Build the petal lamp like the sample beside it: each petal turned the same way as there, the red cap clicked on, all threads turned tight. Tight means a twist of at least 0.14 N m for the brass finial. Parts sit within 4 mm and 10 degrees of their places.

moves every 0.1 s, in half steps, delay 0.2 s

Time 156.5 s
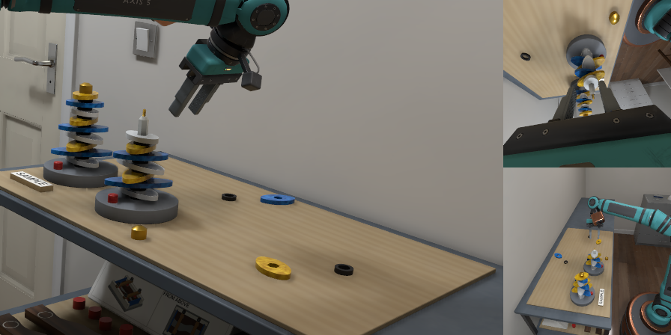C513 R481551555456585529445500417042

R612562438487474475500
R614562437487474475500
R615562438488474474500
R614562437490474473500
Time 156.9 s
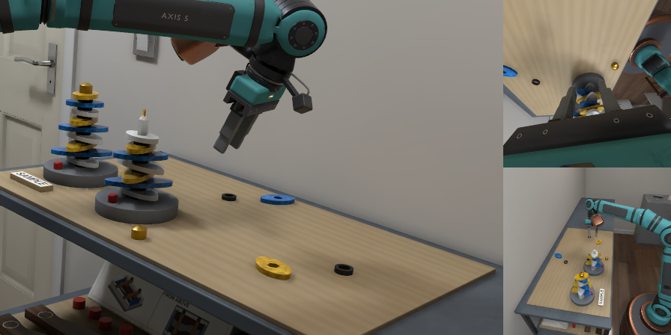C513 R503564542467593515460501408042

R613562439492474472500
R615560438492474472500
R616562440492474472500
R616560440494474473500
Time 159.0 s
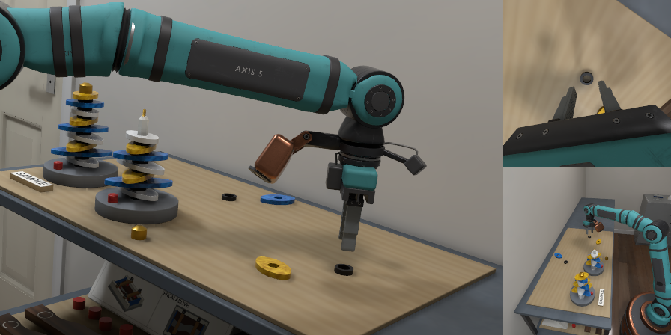C513 R549589518500600500495500400042

R498560501
R497530499
R497506499
R498500501500500500476
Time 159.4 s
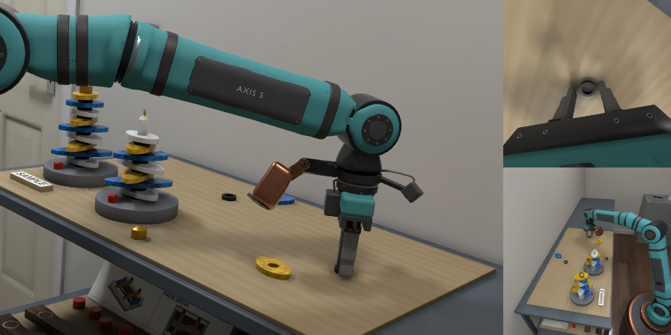C513 R550600519500600500495500400041

R498500501
hold
hold
R497496499
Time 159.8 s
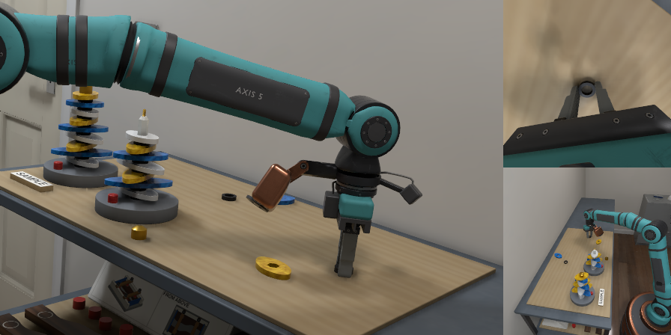C513 R550600519500600500495500400029

R492472503
R484444508500498500500
R457418523500496500500
R431412537500494500500
R410416548500494500500
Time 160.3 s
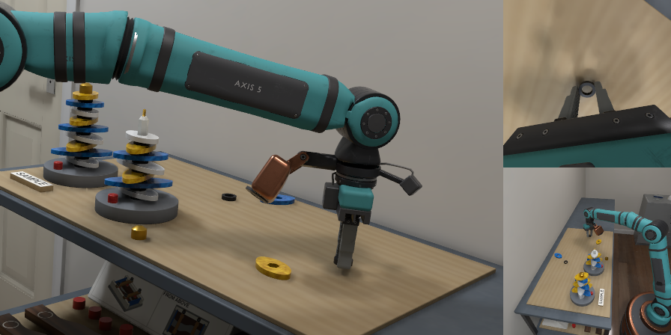C513 R547593520500600500495500400029

R403418553500492500500
R400422552500492500500
R401424554500492500500
R399422553500492500500
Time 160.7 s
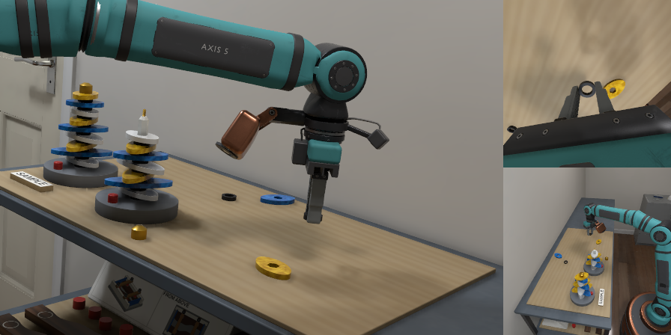C513 R532579529500600500500500400029

R399422553500492500500
R399422553501492502500
R401424554501492502500
R401424554501492502500
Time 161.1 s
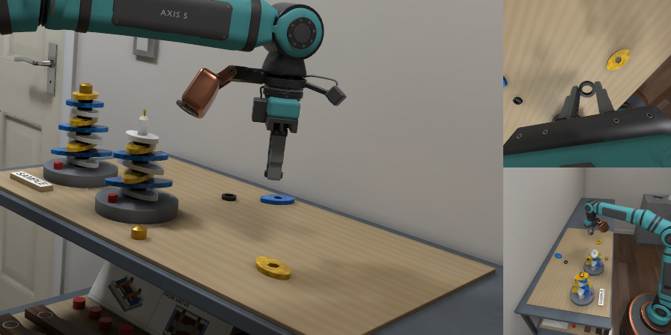C513 R516567537500600499504499400029

R401424554500492500500
R400424552502492499500
R400424552502492499500
R400424552501494502500
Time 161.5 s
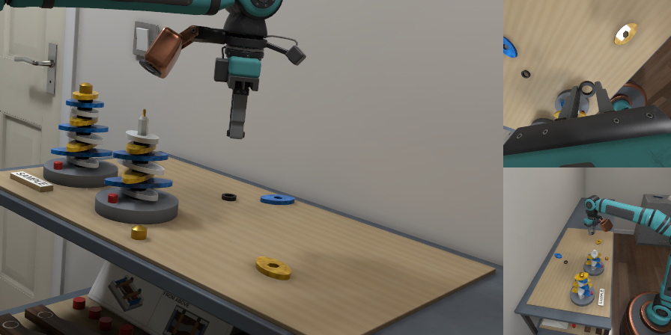C513 R497553548500600499509499400029

R400424552501492502500
R397432554501492502500
R395448555501492502500
R397492554500492500500
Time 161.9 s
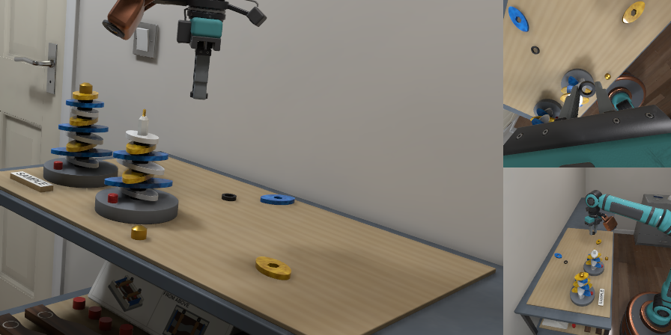C513 R482541556500600500513500401029

R404534550500492500500
R427572537
R450586525501496502500
R474582512
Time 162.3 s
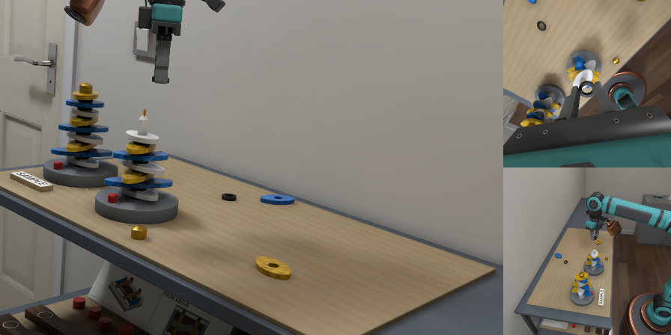C513 R463543566501600499518499402029

R489566505
R496538498
R499516498
hold
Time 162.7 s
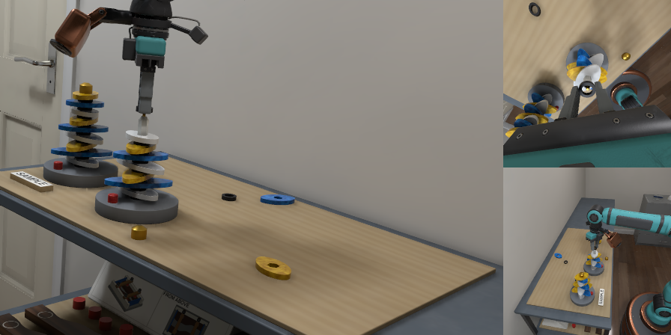C513 R460555568500600500519500402029

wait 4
R500498496
hold
hold
hold
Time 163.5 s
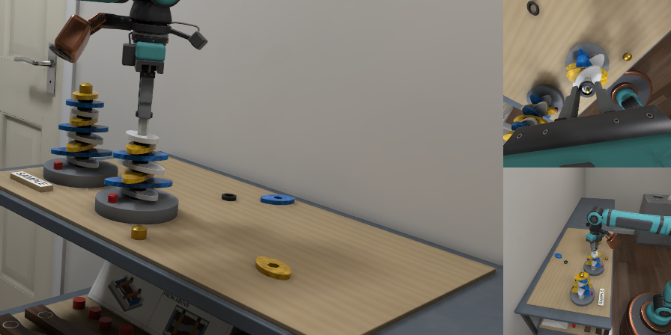C513 R460556568500600500519500402029

R499500498
R499504498
R499506498
R499506498
R499504498
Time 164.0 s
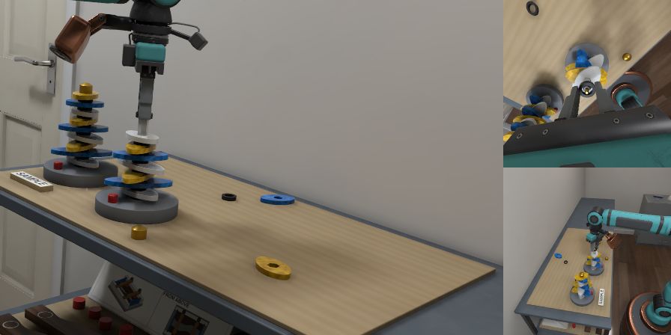C513 R460557568500600500519500402029

hold
hold
hold
R497518499
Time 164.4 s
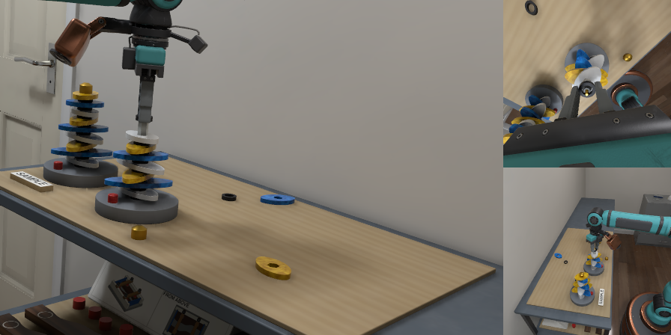C513 R461558568500600500519500402029

R497536499
R499540498
R499524498500500500513
hold
hold
